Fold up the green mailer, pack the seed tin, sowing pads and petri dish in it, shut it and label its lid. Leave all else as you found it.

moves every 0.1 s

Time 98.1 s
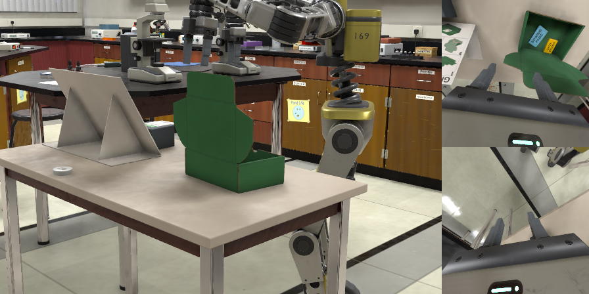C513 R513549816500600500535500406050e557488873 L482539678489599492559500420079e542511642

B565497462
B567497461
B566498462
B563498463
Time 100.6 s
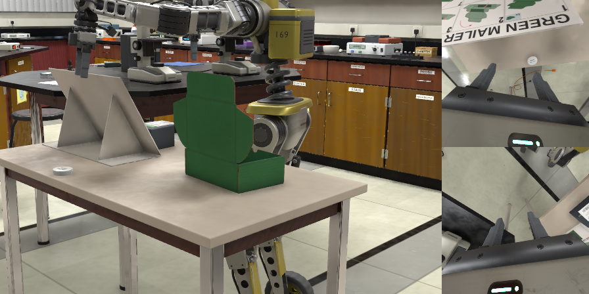C513 R474549856500600500512500401050e530488901 L395552700488599495539500408079e467509675

L487539469
L490541471
L492542472
L494543474
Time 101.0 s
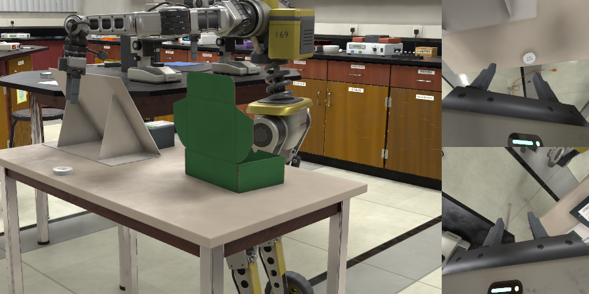C513 R474549856500600500512500401050e530488901 L390570687488599495539500408079e467510675

L495544475
L496545476500501501500
L497546476
L498545478
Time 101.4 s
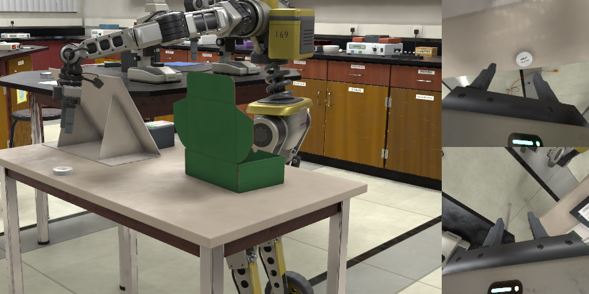C513 R474549856500600500512500401050e530488901 L389590676487599495538500408079e465515677

L498542480
L498537482
L499527488
L500516494
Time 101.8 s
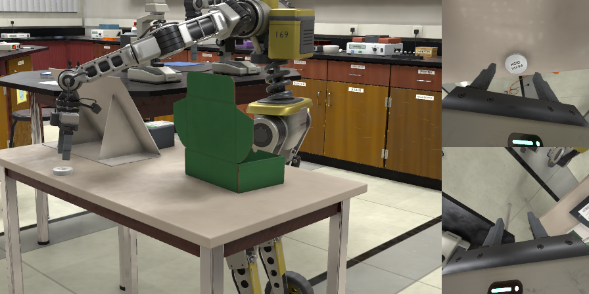C513 R474549856500600500512500401050e530488901 L388605669487599495538500408079e461524682

L500507498
hold
hold
hold
hold
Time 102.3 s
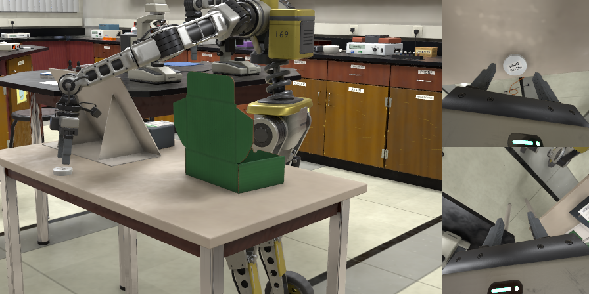C513 R474549856500600500512500401050e530488901 L388607668487599495538500408079e461525683

hold
hold
L501499499
hold
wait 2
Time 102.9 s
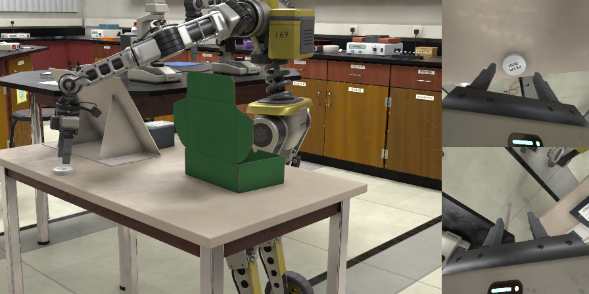C513 R474549856500600500512500401050e530488901 L388607668487599495538500408079e461525682

L499508500500500500496
L499516500
L499519500500500500496
L500517500
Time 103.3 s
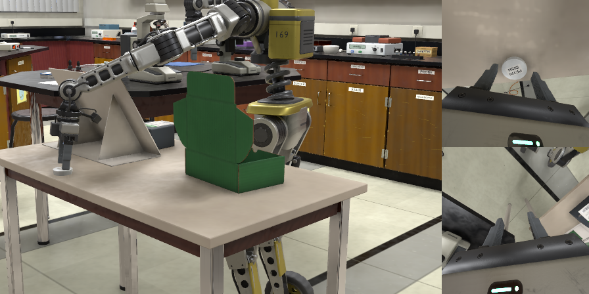C513 R474549856500600500512500401050e530488901 L388612668487599495538500408071e460529685

L500511500
hold
hold
L500499500500500500496
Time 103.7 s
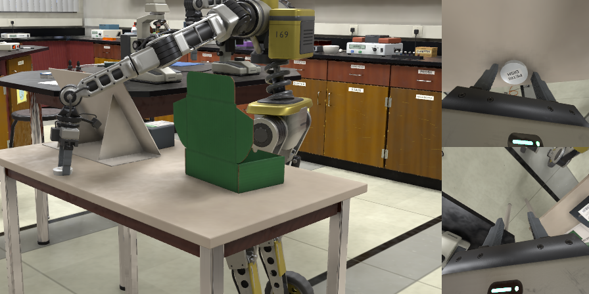C513 R474549856500600500512500401050e530488901 L388615668487599495538500408071e459531687

hold
L500500500500500500496
hold
L500500500500500500496
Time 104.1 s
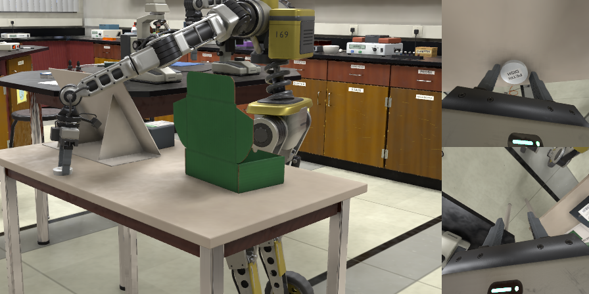C513 R474549856500600500512500401050e530488901 L388615668487599495538500408063e459531687

hold
L500500500500500500496
hold
L500500500500500500496
hold
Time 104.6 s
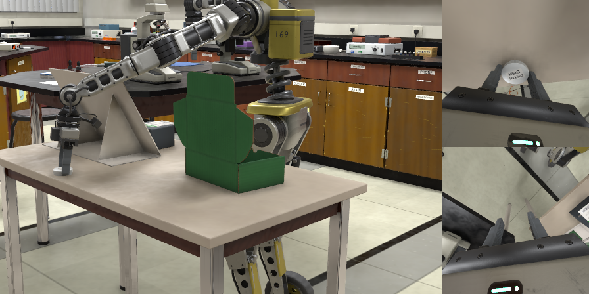C513 R474549856500600500512500401050e530488901 L388615668487599495538500408054e459531687

hold
hold
L500483501e502485491
L500466504500501500500
L500457512500504500500
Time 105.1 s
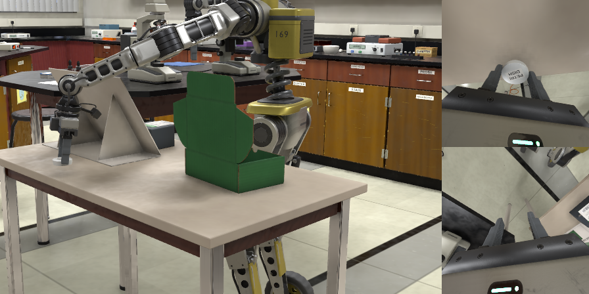C513 R474549856500600500512500401050e530488901 L388606670486599495537500407054e461525683

L499457523500507499500
L498456528500508499500
L497456528500508500500
L497456528500508500500
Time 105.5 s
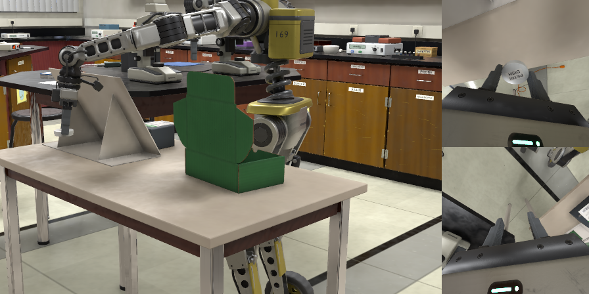C513 R474549856500600500512500401050e530488901 L387589680486599496527500404054e464516678

L496456528501508500500
L496456528501507500500
L497456529500507500500
L498457530500507500500
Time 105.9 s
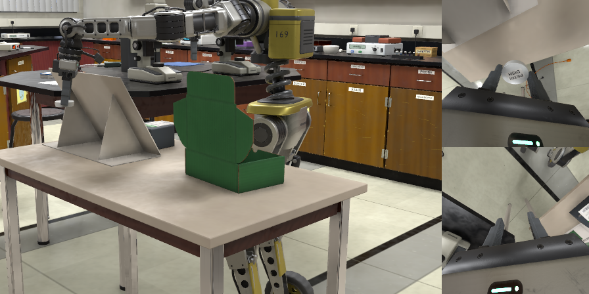C513 R474549856500600500512500401050e530488901 L385567694486599498515500401054e464513678

L498458531500507499500
L499460533500507499500
L500462535500507500500
L502465538500508500500
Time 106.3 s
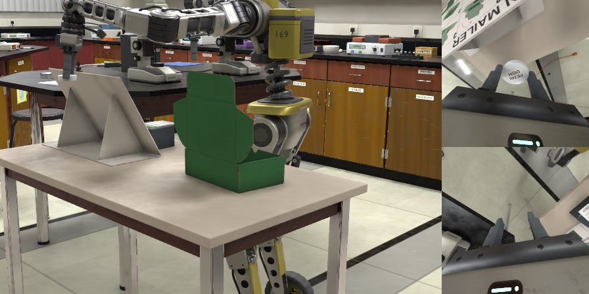C513 R474549856500600500512500401050e530488901 L385552706486599499506500400054e459513682

L504468541500508500500
L508474544500508500500e485496515
L511479547501508500500
L513486548501508500500
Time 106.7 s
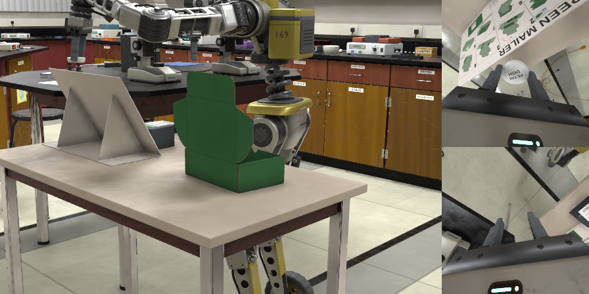C513 R474549856500600500512500401050e530488901 L389539728486599501492500400054e452512689

L515493549500507499500
L517499550500507499500
L518503550500507500500
L519507549500506500500e490500516
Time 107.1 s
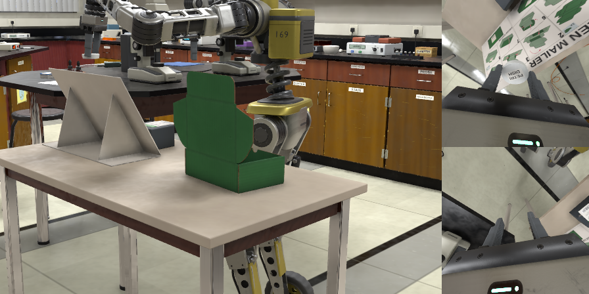C513 R474549856500600500512500401050e530488901 L395538747486599502483500401054e447514697

L519510548500505500500e489499519
L519510548501505500500e489502521
L519512548501504499500e489501523
L519512547501503500500e489500525
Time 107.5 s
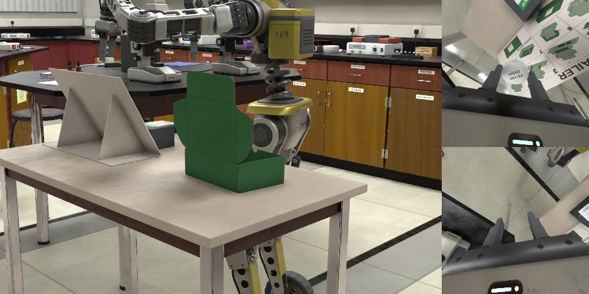C513 R474549856500600500512500401050e530488901 L404544770487599503476500403054e442514706

L518512544500503500500e490504527
L511508527e494502517
L503503509e498500506
Le500501500
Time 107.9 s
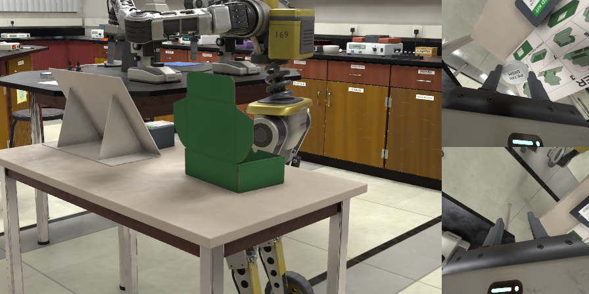C513 R474549856500600500512500401050e530488901 L408546780486599503473499404054e439515714

hold
L500500500 B499500501
B495500504
B487500512
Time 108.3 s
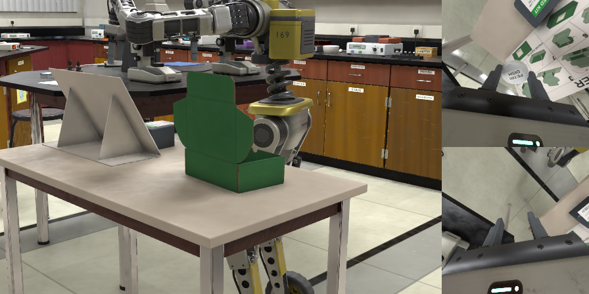C513 R474550855500600500513500401050e530489900 L408547778487599503474500403054e440515713

B477500521
L501499498 B468499529
B460498537
R500500499 L501499499 B452498544
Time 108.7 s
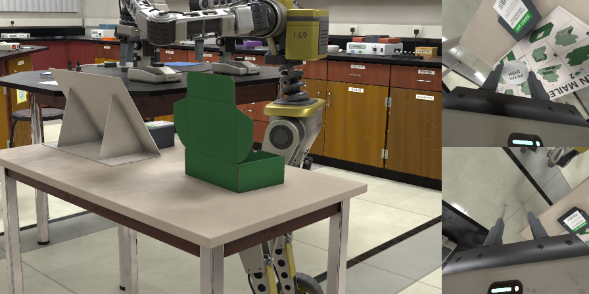C513 R481549842500600500522500402050e532489893 L423546759486599502484500401054e457515699

B445498550
B440497554
B436496559
B433496562
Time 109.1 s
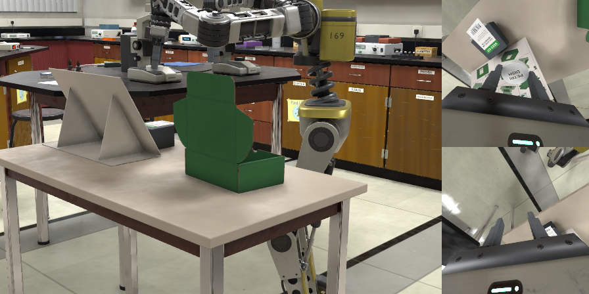C513 R496550819500600500538500408050e537489879 L453546728486599500500500400054e495515675

L501500500 B431496563
L501500499 B431496563
B432496563
B434496561
